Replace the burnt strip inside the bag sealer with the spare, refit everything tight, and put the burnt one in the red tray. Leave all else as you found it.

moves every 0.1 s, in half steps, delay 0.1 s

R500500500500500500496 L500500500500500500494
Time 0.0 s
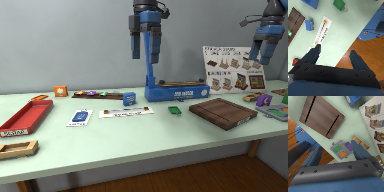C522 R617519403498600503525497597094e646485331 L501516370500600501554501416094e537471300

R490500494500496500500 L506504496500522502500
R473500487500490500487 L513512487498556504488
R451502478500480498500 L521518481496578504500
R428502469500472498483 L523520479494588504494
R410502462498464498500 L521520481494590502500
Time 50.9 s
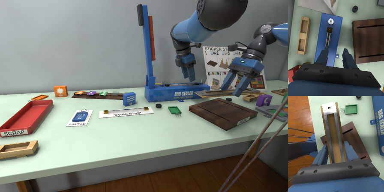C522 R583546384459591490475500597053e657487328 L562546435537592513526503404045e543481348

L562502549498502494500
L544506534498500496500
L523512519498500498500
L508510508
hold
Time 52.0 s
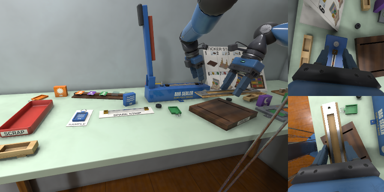C522 R584546384459591489475500597053e657487328 L577549447541591510525500403045e548471364

L500512500500500500491
L500526500
L500528500502500498500
L500524500
L500514500
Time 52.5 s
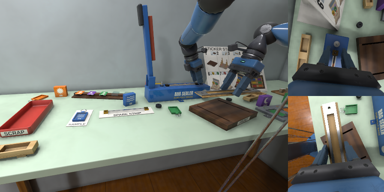C522 R584546384459591489475500597053e657487328 L577555447542590511525500403036e548469367

L500504500
hold
L500500498500500502476
hold
L500500500
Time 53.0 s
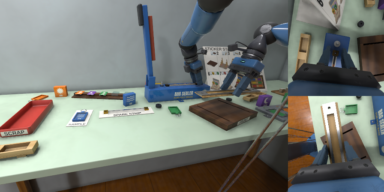C522 R584546384459591489475500597053e657487328 L577555446541591511525500403036e548469367

hold
hold
hold
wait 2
L500482498
L500466496
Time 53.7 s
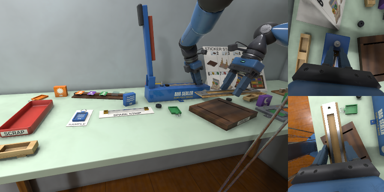C522 R584546384459591489475500597053e657487328 L577555447541591511525500403019e548470366

L499458482500494504500
L500454464500486508490
L495454446503478514500
L489458432505470518500
L471468427505464518500
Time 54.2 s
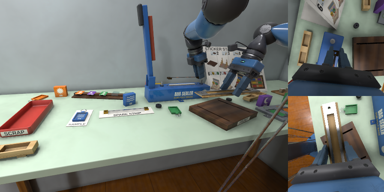C522 R584546384459591489475500597053e657487328 L576544440534593516534503406019e548479352

L437482435507458518500
L407496446507456518500
L384506457507456516500
R500500500 L372512464509456514500
L370514466510456510500
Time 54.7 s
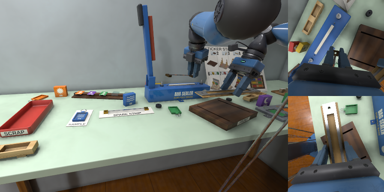C522 R584546384459591489475500597053e657487328 L553540423508595531568518429019e545488323

L372512464510458508500
L372512462510460506500
L372512462510460502500
L372514462510460500500
L372514466510462498500
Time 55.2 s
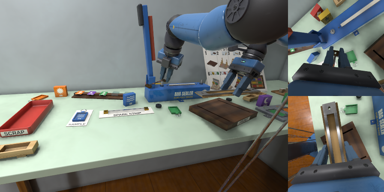C522 R584546384459591489475500597053e657487327 L522543414492592539587525459019e544488313

L372516470510462494500
L371520476508462490500
L371524486507464488500
L372528498507464486500
L376532510505464482500
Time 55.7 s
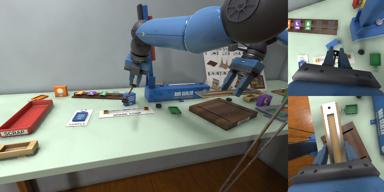C522 R584546384459591489475500597053e657487327 L487548406485589543598519494019e541488316

L385532520503468480500
L405530525501474482500
L427524524499480486500
L453516516500486490500
L472508509500492494500
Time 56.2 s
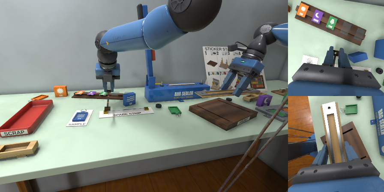C522 R583546384459591489475500597053e657487327 L459557411489590542598503521019e522483333

hold
L498498500
hold
hold
B500501500
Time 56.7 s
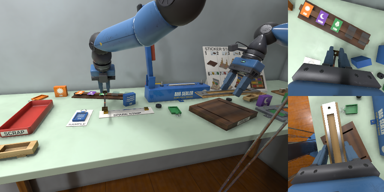C522 R584546384459591489475500597053e657487327 L456558412490590541597500524019e518481336

B500506500
B500515500
B500524500
B500532500
B500539500
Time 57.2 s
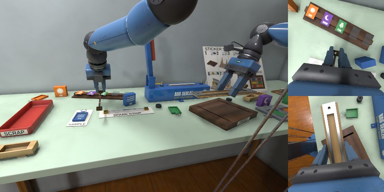C522 R575546381459590489475500597053e648487325 L447557410489590541597501524019e509481334

B500545500
B501548500
B501551500
B501552500
B500552500
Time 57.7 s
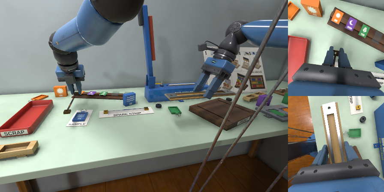C522 R548546375459591489475500597053e622487319 L420558404490590541597500524019e482481328

B500551500
B500548500
B501543500
B501538500
B500531500
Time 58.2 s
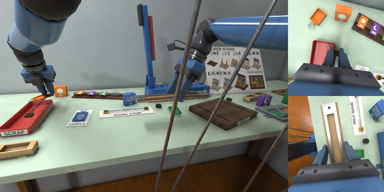C522 R525546369459591490475500597053e601487314 L397558398490590541597500524019e462481322

B500524500
B500515500
B500507500
hold
hold
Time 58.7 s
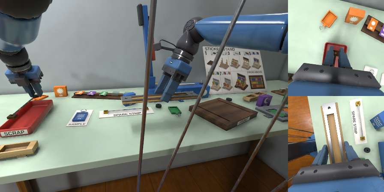C522 R516546367459591489475500597053e590487311 L388558396490590541597500524019e450481320

hold
hold
hold
L496512498
L498522498500498500500
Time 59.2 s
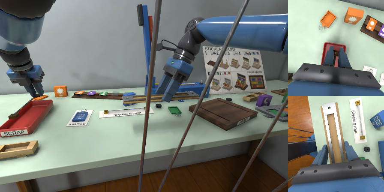C522 R517546367459591489475500597053e590487311 L389558396490590541597500524019e451481320

L500530498
L500536500500498500500
L498538500
L500538500
L500532500
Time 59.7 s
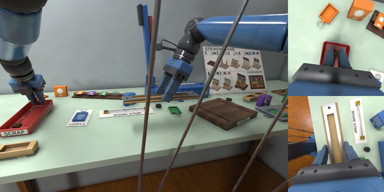C522 R517546367459591489475500597053e590487311 L388568396489590541597500526019e447479323

L500522500500500500515
L500510500
L500502498
hold
hold
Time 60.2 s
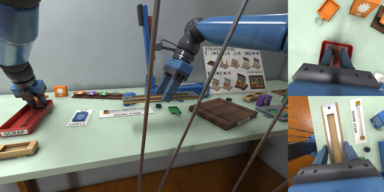C522 R516546367459591489475500597053e590487311 L388572396489590541597500526034e444476325

hold
hold
hold
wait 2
L502498502
hold
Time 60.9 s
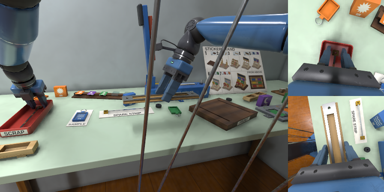C522 R516546367459591489475500597053e590487311 L388572396489590541597500526034e444476325

L502500500
hold
hold
L500478500
L504456500
L520446499498506504500
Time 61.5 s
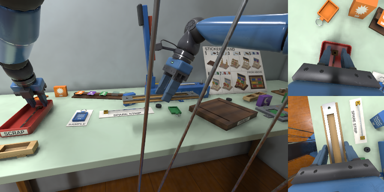C522 R516546367459591489475500597053e590487311 L388567396489590541597500526034e447479323

L544448496498514510500
L578468492497524516500
L608490491495534520503
L624498488495540520500
L632500488493544520504
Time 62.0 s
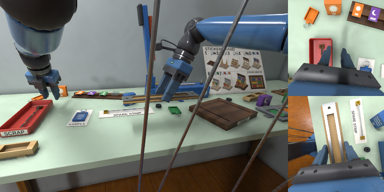C522 R516546367459591489475500597053e590487311 L411560394486590541599515501034e467487309

L634500488491546516500
L636500488489548513504
L636502488488550507500
L636502488488550503500
L638502489486552499500
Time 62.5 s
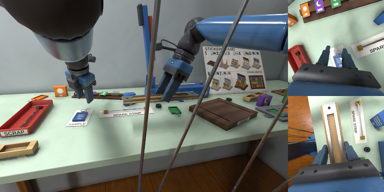C522 R516546367459591489475500597053e590487311 L444560391492592537588524460039e476488297

L640502493486556495503
L640500505487558489500
L641500515489558482500
L637500527491558476500
L632498536491558474500
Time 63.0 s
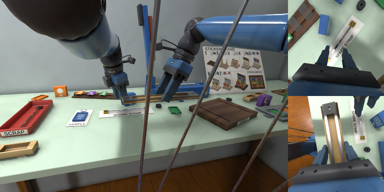C522 R516546367459591489475500597053e590487311 L486560392519595523553510415042e477488301

L614500535493554472500
L592506530495544474503
L555516519497526482500
L522522509
L506518502
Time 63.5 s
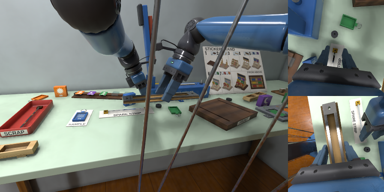C522 R516546367459591489475500597053e590487311 L506564399540591509524499403045e478486317

hold
L500500500
hold
hold
hold
hold
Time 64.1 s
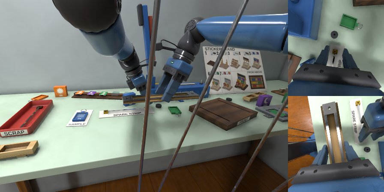C522 R516546367459591489475500597053e590487311 L506564399541591510524499403045e478486317

L500510500502500500494
L500520500502500500491
L500526500
L500526500
L500524500
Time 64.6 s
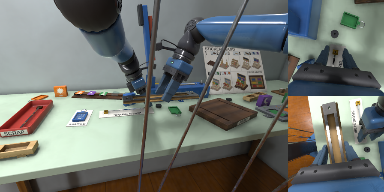C522 R516546367459591489475500597053e590487311 L506568399541591510524500403040e478485319

L500518500
hold
L500502498
L500500498500500500476
hold
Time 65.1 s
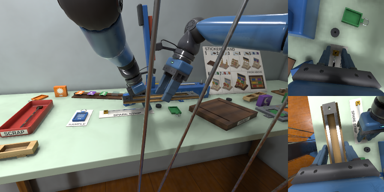C522 R516546367459591489475500597053e590487311 L506572399541591510524500403036e479485321

L500500500
hold
hold
hold
hold
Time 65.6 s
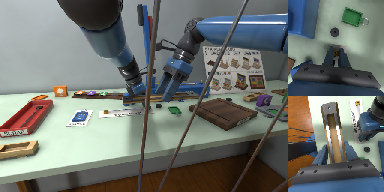C522 R516546367459591489475500597053e590487311 L506572399541591510524500403020e479485321

hold
L500486500
L502468500500500500490
L508448500
L516430499
L530414499
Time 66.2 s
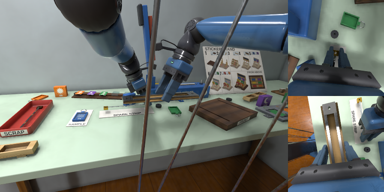C522 R516546367459591489475500597053e590487311 L507566399541591510524500403019e479486317

L542408498
L542418498
L534430498
L524450499
L516470499
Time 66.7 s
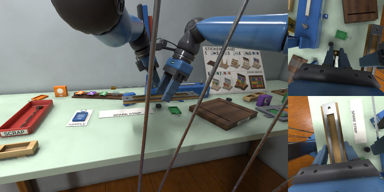C522 R517546367459591489475500597053e590487311 L517542398541591511524500403019e480487313

L506486500
hold
hold
hold
B500497500
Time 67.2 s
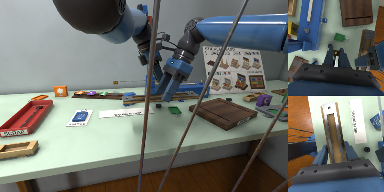C522 R516546367459591489475500597053e590487311 L518540398541591510524500403019e480486313

B500491500
B500482500
B500473500
B500465500
B500458500
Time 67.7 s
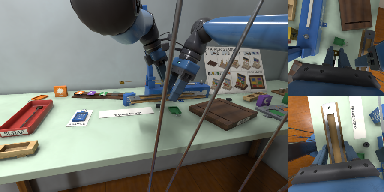C522 R524546369460591490475500597053e597487313 L526539400542590510524500403019e487486315

B500453500
B500450500
B500447500
B500446500
B500447500
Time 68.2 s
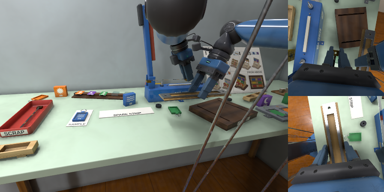C522 R551546376459591489475500597053e622487319 L553540407541591510524500403019e513486322

B500450500
B500454500
B500459500
B500466500
B500474501
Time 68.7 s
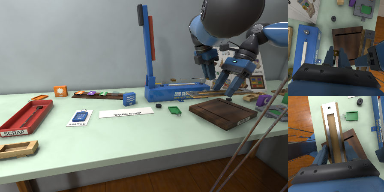C522 R577546382459590489475500597053e648487326 L579540414541591510524500403019e539486328

B500482500
B500491500
hold
hold
hold
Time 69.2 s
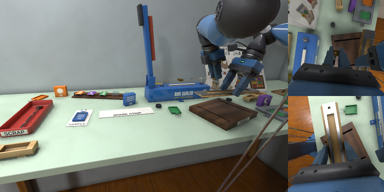C522 R583546384459591489475500597053e656487328 L585540415541591510524500403019e547486330

hold
hold
hold
hold
hold
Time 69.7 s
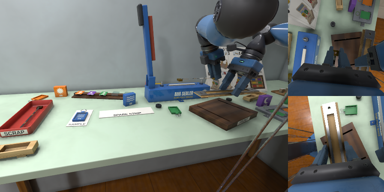C522 R583546384459591489475500597053e656487328 L585540415541591510524500403019e547486330

hold
L498500502
L497502512
L493506528
L488510551
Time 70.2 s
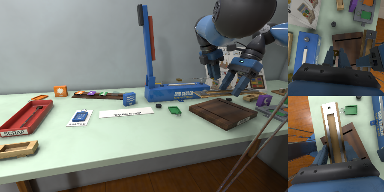C522 R583546384459591489475500597053e656487328 L584540417541591510524500403019e547486331

L483516569
L478520585
L474520593
L478518583
L483516565
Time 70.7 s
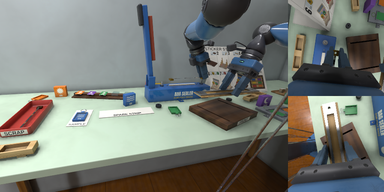C522 R583546384459591489475500597053e657487328 L579545438542590510524500403019e547479352

L490518541
L495518518
L498510504
L500502500500498500500
hold
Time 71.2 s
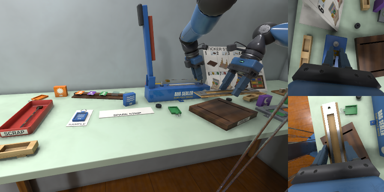C522 R583546384459591489475500597053e656487328 L577549446541591510524500403019e547472364

hold
hold
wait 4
L498506500
L498512500500498500500
L498514502
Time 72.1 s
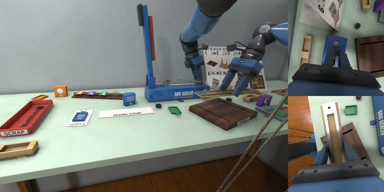C522 R583546384459591489475500597053e656487328 L577550446541591510525500403019e547471365

L500514500
L500512500
L500512500
L500510500
L500508500
